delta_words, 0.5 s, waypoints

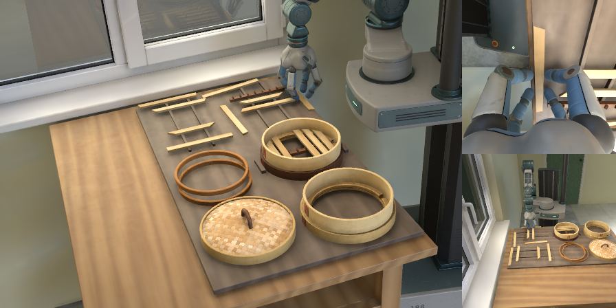R 128 1010 1898, 0 100 0, -89 0 46, 37, tips 0 -28 157, 28 0 158, 0 28 157, -28 0 158. Base. Camera 1045, -4 54 84, 100 8 0

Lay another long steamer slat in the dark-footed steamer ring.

R down 2 tipaway 0 close 8t500505500i495500500m500496500r505500500
